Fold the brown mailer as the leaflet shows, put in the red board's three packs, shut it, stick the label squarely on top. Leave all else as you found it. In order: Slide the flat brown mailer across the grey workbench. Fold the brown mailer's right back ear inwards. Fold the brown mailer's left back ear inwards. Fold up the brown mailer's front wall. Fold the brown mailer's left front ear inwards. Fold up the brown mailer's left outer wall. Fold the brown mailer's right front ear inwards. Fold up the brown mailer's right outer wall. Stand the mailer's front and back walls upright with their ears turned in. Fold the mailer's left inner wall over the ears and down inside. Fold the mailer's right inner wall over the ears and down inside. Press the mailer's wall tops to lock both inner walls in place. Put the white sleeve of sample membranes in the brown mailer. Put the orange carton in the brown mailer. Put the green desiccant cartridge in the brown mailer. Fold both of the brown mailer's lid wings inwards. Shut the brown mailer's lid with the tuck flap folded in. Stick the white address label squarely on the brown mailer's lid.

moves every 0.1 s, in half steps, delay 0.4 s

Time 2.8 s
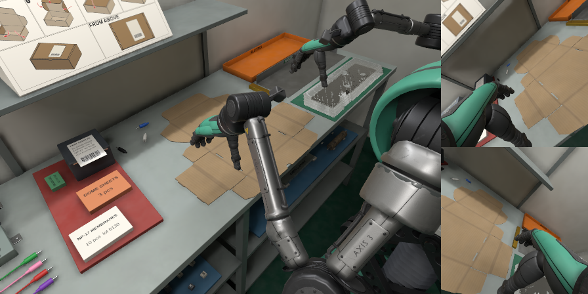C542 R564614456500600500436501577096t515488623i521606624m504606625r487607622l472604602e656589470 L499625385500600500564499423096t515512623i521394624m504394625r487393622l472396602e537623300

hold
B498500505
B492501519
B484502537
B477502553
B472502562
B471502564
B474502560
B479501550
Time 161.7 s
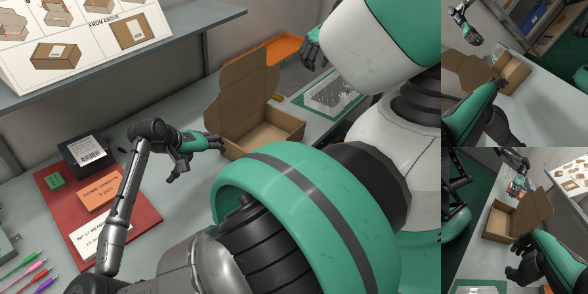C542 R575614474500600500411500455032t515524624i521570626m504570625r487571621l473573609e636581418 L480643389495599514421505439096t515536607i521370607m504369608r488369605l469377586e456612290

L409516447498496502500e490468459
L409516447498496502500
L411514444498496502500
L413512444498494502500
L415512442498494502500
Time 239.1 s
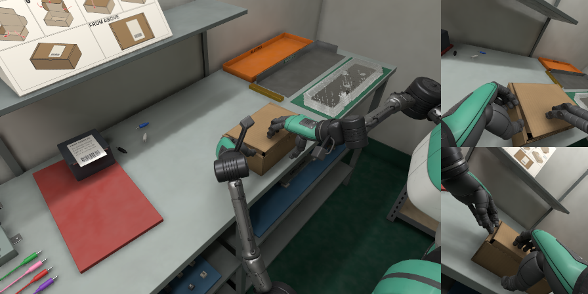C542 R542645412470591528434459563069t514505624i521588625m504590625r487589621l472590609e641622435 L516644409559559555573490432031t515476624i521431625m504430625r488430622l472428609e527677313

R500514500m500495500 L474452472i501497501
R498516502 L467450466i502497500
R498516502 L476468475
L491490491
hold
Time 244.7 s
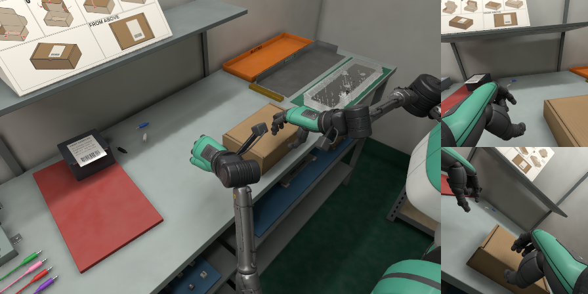C542 R543638415471592526431461560043t515518624i521573625m504577626r487574621l472577609e643620435 L493636397506578562581532451025t515482625i515426626m506457575r490460567l478461560e520672301

R534490568497466490500t500504500i500496500m500494500r500496500l500495500 L470508488497486537500t500498500i500502500m500500501r500501500
R534490568497466490500t500505500i500496500m500494500r500496500l500494500 L470510488497486537500t500502501i500496501r500500501
R534490568497464492500t500505500i500496500m500494500r500496500l500494500 L470508490497488537500
R534488568497464492500t500505500i500496500m500494500r500496500l501494500 L472508490497488533500i499497500
R534490568499466490500t500505500i500496500m500494500r500496500l501494500 L483504492499492522500
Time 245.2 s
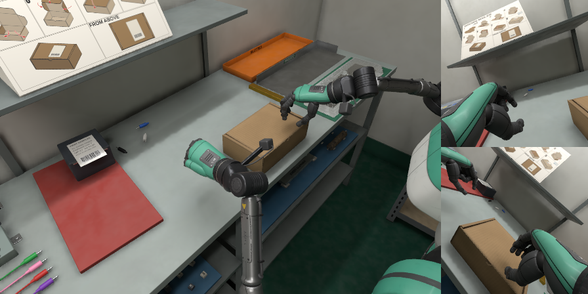C542 R552635432472595514412469537029t515523624i521567625m504568626r487567621l472568609e665624439 L484638395473575560572557460016t515476624i516433624m506456574r490460565l479461559e521673293

R532490566499466490500t500505500i500496500m500494500r500496500l500494500
R532490566499466490500t500505500i500496500m500494500r500496500l500494500
R531490562499468490500t500505500i500496500m500494499r500496500
R520494538499478494500t499505500i500495500r500495500
R506498513t499505500i500495500r500495500 L500500500
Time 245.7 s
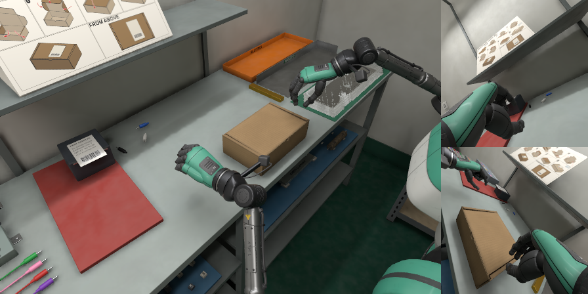C542 R561632450477597503403477508014t515531624i521560625m504559626r487560621l473559609e670627439 L476639392446565554556575466020t515478625i515429625m506456574r490460566l479461560e522676288

Rt500505500i500495500m500499500r500496500
Rt500502499i500499499
Rt501507498i499496499m500498500
Rt502514494i499492497m500496498
Rt502521491i499488495m500494497
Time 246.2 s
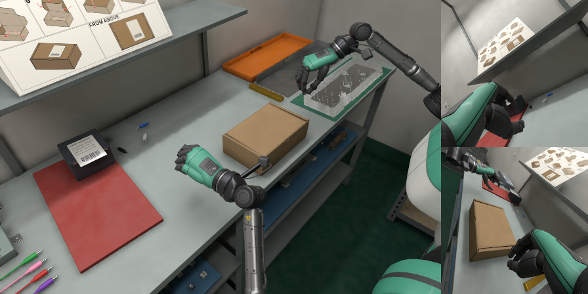C542 R567630462483598497403482486000t515538625i521554625m504551625r487553621l473553609e665627440 L476640392445564554556576466020t515478625i515429625m506456574r490460566l479461560e522676288

Rt501512496i500493497m500497499 L502498498
Rt501502500i500498499m501500500
Rt501500500m501500500 L500498498
Ri499498499
hold
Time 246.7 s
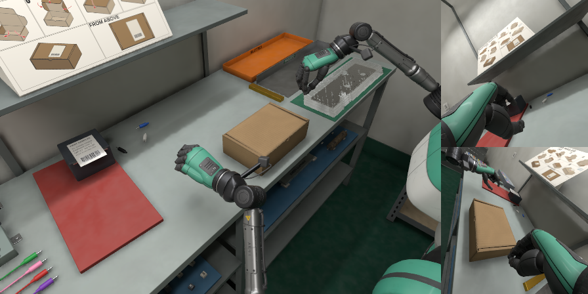C542 R567630462483598497403482486000t514544623i521551625m504549624r487551621l473553609e665627440 L476640392445564554556576466020t515478625i515429625m506456574r490460566l479461560e522676288

R502492498 L502492498
R503476495e491496495 L504476497e514496512
R503456495502500502500e482488490 L503456495500500502500e531486520
R503442495e478474485 L503440495e537470521
R503440495e475468481 L503440495e535464521
R502448498e477464481 L500448500500500500500e533462517
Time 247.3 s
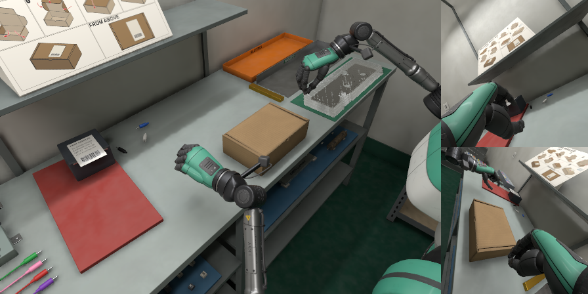C542 R567629462483598497402483486000t515542624i521552625m504550625r487551621l473553609e665627440 L476638392445564554556576466020t515478625i515429625m506456574r490460566l479461560e522676287

R498458502e483462482 L498458500e530460512
R498464502e487462482 L500462500e529460506
R500462500e485460480 L500462500e529460508
R500460500e485460480 L498462500e530458510
R498464500e483462478 L498466502e530460512
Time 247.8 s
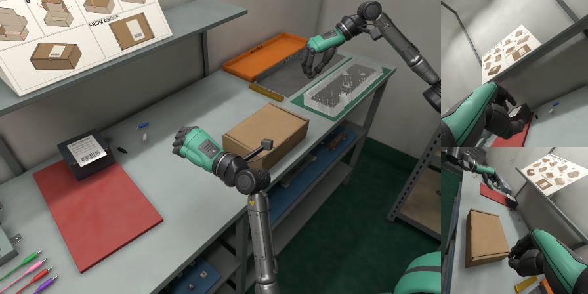C542 R568614461482598498403482486000t515542624i521552625m504550625r487551621l473553609e659620436 L477623391445563554555577466020t515478625i515429625m506456574r490460566l479461560e530668293

R496476503498500498500e483468478 L498476502500500498500e534464511
R496492503e483478480 L498490502e534474509
R498504502e488496488 L498504502498498498500e524492509
Le509504507
hold
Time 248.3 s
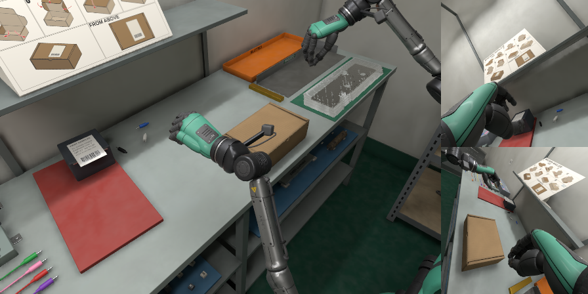C542 R567604461482598498403482486000t515542624i521552625m504550625r487551621l473553609e655610431 L476613392445563554555576466020t515478625i515429625m506456574r490460566l479461560e538657295

hold
hold
R502494498 B501502500
B506508500
Rt501503499i500497499 B513517501
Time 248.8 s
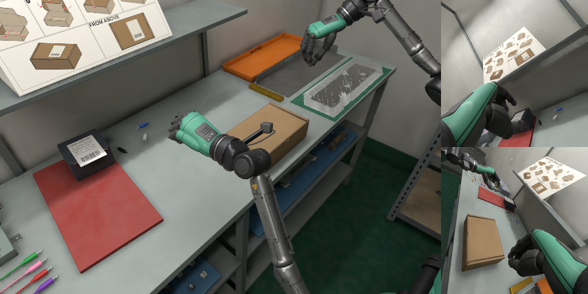C542 R566605462483598497403482486000t515542624i521552625m504550625r487551621l473553609e653608428 L476614392446565553556575466020t515478625i515429625m506456574r490460566l479461560e543655297

R492500499500500498500 B520527501
B525535502
B529541502
B532544502
B532545501
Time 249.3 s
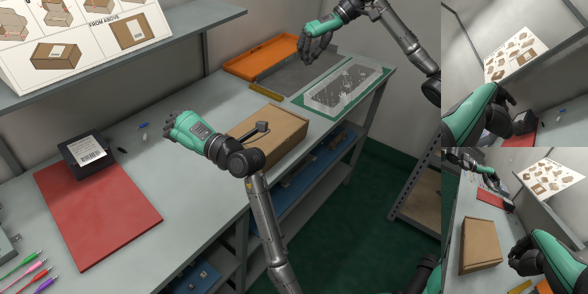C542 R562604461482598497403482486000t515542624i521552625m504550625r487551621l473553609e649608428 L471613391445564553556576466020t515478625i515429625m506456574r490460566l479461560e539655297

B531544502
Rt500502499 B529540502
L502496498 B525534502
B518526501
Rt500503500 B512516501
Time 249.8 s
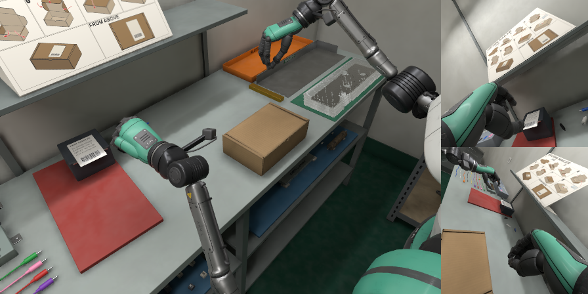C542 R532604457483598497403483486000t515542624i521552625m504550625r487551621l473553609e621607424 L442614386445565553556575466020t515478625i515429625m506456574r490460566l479461560e513655293

B505506500
hold
Rt501503499
hold
hold
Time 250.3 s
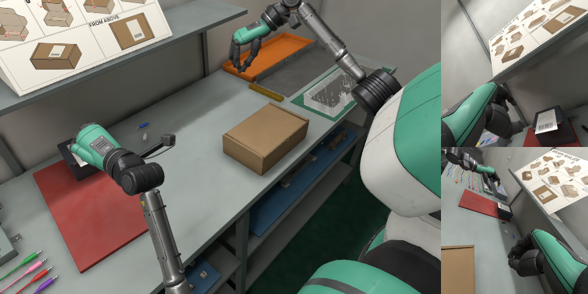C542 R513604454483599497403483485000t515542624i521552625m504550625r487551621l473553609e601607421 L423614382445565553557575467020t515478625i515429625m506456574r490460566l479461560e493655289

hold
hold
hold
L493532509
L483570519
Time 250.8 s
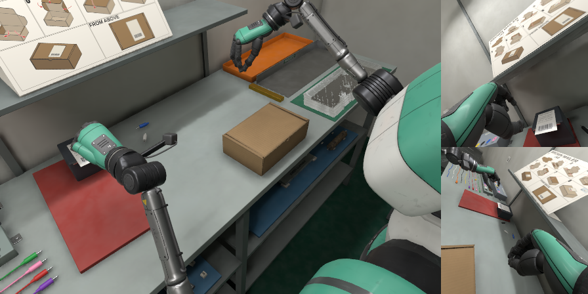C542 R514604454483598497403483485000t515542624i521552625m504550625r487551621l473553609e601607421 L424614383445565553556575466020t515478625i515429625m506456574r490460566l479461560e493655289

Rt500502499 L477588526
R500500500 L479584525
L481584523
L483578521
L490550514
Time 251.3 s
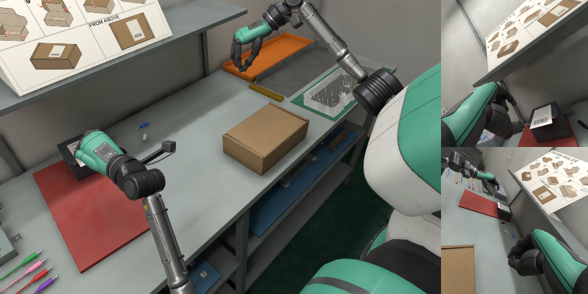C542 R514604454483598497403483485000t515542624i521552625m504550625r487551621l473553609e601607421 L422623385445565553556575466020t515478625i515429625m506456574r490460566l479461560e495657289

Rt501503499 L497516505
hold
L500498498
L496498503502500502500
L484500516509500509500
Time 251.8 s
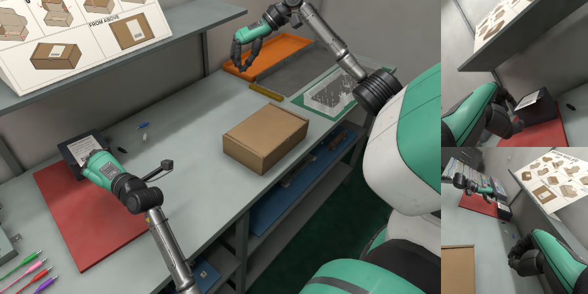C542 R514604454483598497403483485000t515542624i521552625m504550625r487551621l473553609e601608421 L418641391445565553556576466020t515478625i515429625m506456574r490460566l479461560e500661291

L472504532516500516500e511496535
L471504539516500514500e503490536
L475500534509500509500
L478498529505500503500
L481496525
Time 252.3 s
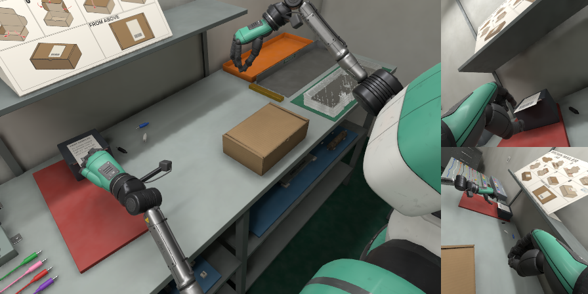C542 R514604454483598497403483485000t515542624i521552625m504550625r487551621l473553609e601608421 L415640393442560555553579470020t515478625i515429625m506456574r490460566l479461560e501661292

L488498514
L497498505
hold
hold
hold
